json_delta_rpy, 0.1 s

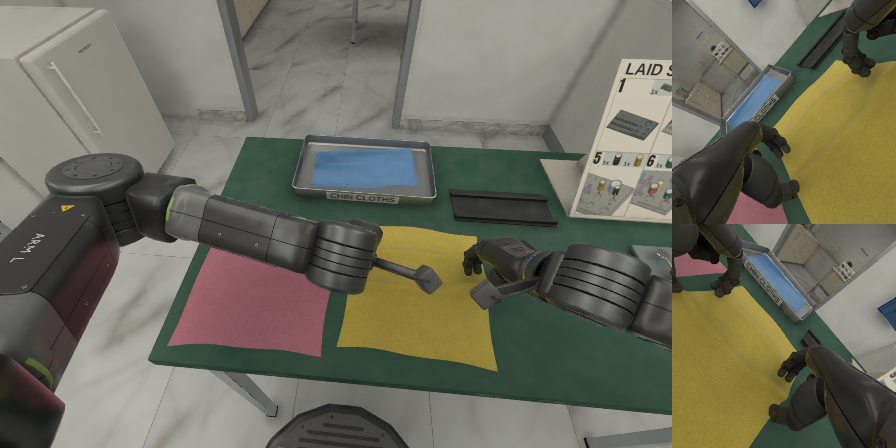R 370 -215 31, 2 -5 -100, 97 23 1, 40, tips 14 19 125, 24 74 125, 6 74 125, -10 40 66, -22 39 60. L 383 -8 32, 3 5 -100, -97 22 -2, 40, tips 15 -19 124, 24 -74 126, 6 -75 126, -10 -40 66, -22 -39 59. Base. Head 6 49. Camera 92 6 517, 62 7 -78, 10 -100 -1

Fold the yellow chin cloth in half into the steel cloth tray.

{"right": {"position": {"x": -0.2, "y": -0.1, "z": -2.3}, "grip": 0.41}, "left": {"position": {"x": -0.2, "y": -0.1, "z": -2.7}}}
